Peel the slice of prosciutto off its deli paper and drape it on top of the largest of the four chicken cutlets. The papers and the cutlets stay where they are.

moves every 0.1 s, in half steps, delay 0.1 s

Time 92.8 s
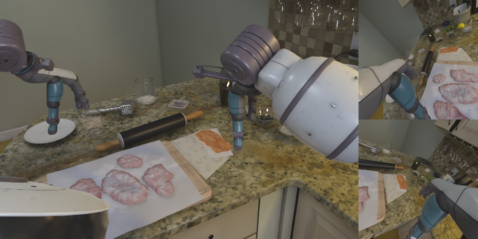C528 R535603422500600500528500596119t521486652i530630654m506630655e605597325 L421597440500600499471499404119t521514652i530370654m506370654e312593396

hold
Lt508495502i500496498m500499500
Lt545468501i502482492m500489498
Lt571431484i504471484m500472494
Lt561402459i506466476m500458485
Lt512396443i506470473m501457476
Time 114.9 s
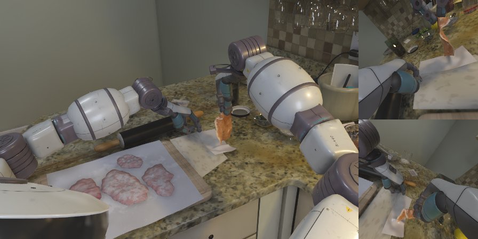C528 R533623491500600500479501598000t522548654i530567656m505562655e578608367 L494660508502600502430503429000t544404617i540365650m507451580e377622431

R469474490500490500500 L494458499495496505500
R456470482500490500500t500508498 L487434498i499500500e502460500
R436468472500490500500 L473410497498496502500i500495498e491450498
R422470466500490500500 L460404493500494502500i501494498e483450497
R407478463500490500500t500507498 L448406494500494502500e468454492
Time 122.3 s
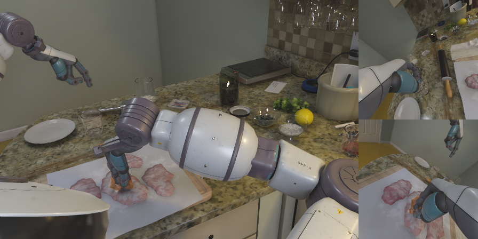C528 R454640423500600500445500583000t522548654i530567656m505562655e577614369 L402601495497600498448497415000t544404617i540364650m507451580e320601404

R512522490
R515524493
R520522500
R521518504
R520512508
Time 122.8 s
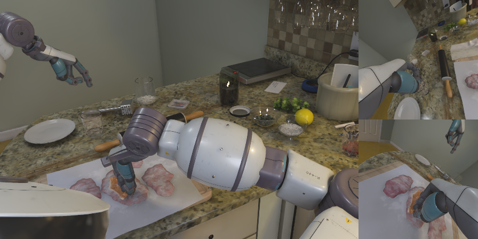C528 R459646422500600500445500583000t522548654i530567656m505562655e581618365 L402601495497600498448497415000t544404617i540364650m507451580e320601404

R518508511
R516506509
R512504508
hold
hold
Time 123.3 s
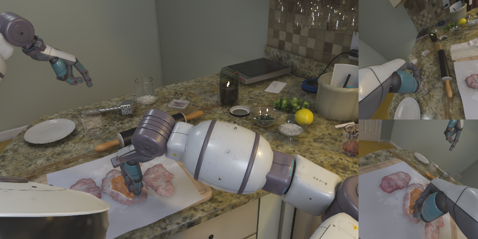C528 R462647424500600500445500583000t522548654i530567656m505562655e583619363 L402601495497600498448497415000t544404617i540364650m507451580e320601404

R500500500
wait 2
R502500498t500499499i500502499m500507500
R503500495t500484500i500517500m500519501
R505500493t500473500i500526500m500533502
R504500491t500476500i499521500m501524500
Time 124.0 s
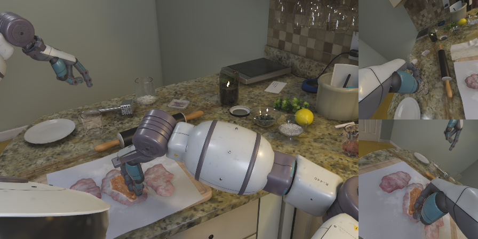C528 R463647423500600500445500583028t522534654i530582656m505582656e584619362 L402601495497600498448497415000t544404617i540364650m507451580e320601404

R504500491i499513499m501514498
R507500493i500506499
R507500493m500502500
R506500491
R506494489
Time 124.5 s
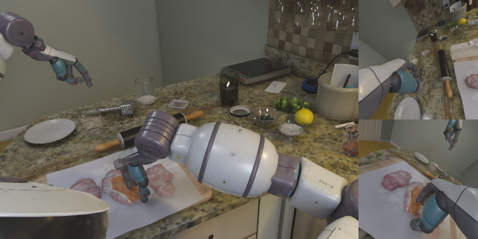C528 R464647421500600500445500583055t522520653i530596654m506596655e585620361 L402601495497600498448497415000t544404617i540364650m507451580e320601404

R506486491
R504474491
R504464491
R504452491e503466495
R506444491
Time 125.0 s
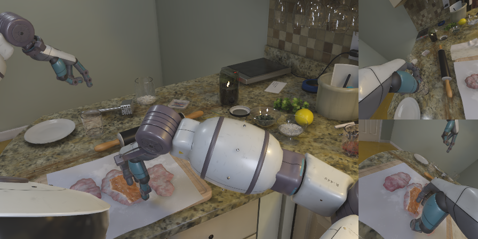C528 R466640418500600500445500583055t522520653i530596654m506596655e586615359 L402601495497600498448497415000t544404617i540364650m507451580e320601404

R508434488
R510426486
R513420481
R514418477
R516426475
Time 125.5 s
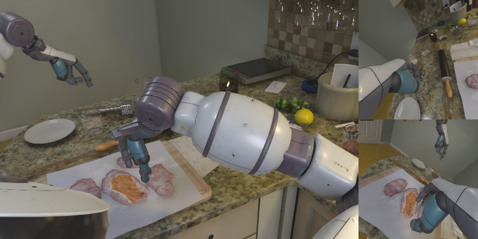C528 R468621414500600500445500583055t522520653i530596654m506596655e587605357 L402601495497600498448497415000t544404617i540364650m507451580e320601404

R514438477e504464487
R511456484e504468487
R508470488e502480491
R505482493
hold
